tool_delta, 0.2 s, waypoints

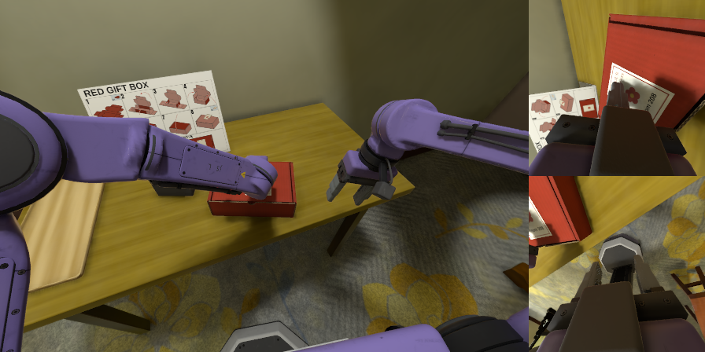R 194 407 296, -18 98 0, 98 18 -4, 60. L -14 467 430, 3 70 72, -2 72 -70, 0. Base. Camera 569, 0 75 66, 100 0 0

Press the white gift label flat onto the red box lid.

R500500500 L499520498500500500500 B500500500
